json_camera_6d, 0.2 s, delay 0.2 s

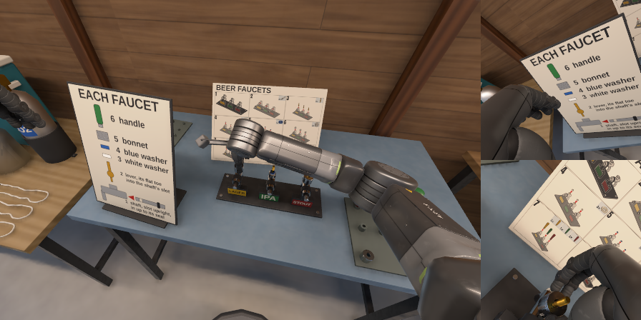R -4 16 670, -1 71 71, 1 -71 71, 23, tips 13 26 125, 23 65 125, 7 63 124, -9 41 57, -21 40 52. L -323 -21 293, 0 70 71, 16 70 -69, 96, tips 15 12 123, 21 -106 124, 4 -106 125, -13 -107 122, -28 -104 102. Base. Head -9 45. Camera 618, 0 -70 -71
{"right": {"position": [-0.004, 0.016, 0.670], "rotation": [-1.000, -0.017, 0.004, 0.015, -0.709, 0.705], "gripper": 0.023, "thumb": [0.013, 0.026, 0.125], "index": [0.023, 0.065, 0.125], "middle": [0.007, 0.063, 0.124], "ring": [-0.009, 0.041, 0.057], "little": [-0.021, 0.040, 0.052]}, "left": {"position": [-0.323, -0.021, 0.293], "rotation": [0.986, -0.119, 0.113, 0.164, 0.705, -0.691], "gripper": 0.096, "thumb": [0.015, 0.012, 0.123], "index": [0.021, -0.106, 0.124], "middle": [0.004, -0.106, 0.125], "ring": [-0.013, -0.107, 0.122], "little": [-0.028, -0.104, 0.102]}, "base": [0.000, 0.000, 0.000], "head": [-0.163, 0.794]}

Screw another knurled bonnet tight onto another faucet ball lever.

{"right": {"position": [-0.005, 0.015, 0.672], "rotation": [-0.912, 0.296, -0.284, -0.410, -0.645, 0.645], "gripper": 0.027, "thumb": [0.015, 0.025, 0.125], "index": [0.023, 0.069, 0.125], "middle": [0.006, 0.067, 0.125], "ring": [-0.010, 0.041, 0.058], "little": [-0.021, 0.040, 0.052]}, "left": {"position": [-0.324, -0.022, 0.295], "rotation": [0.987, -0.119, 0.113, 0.164, 0.704, -0.691], "gripper": 0.096, "thumb": [0.015, 0.012, 0.123], "index": [0.021, -0.106, 0.124], "middle": [0.004, -0.106, 0.125], "ring": [-0.013, -0.107, 0.122], "little": [-0.028, -0.104, 0.102]}, "base": [0.000, 0.000, 0.000], "head": [-0.164, 0.794]}
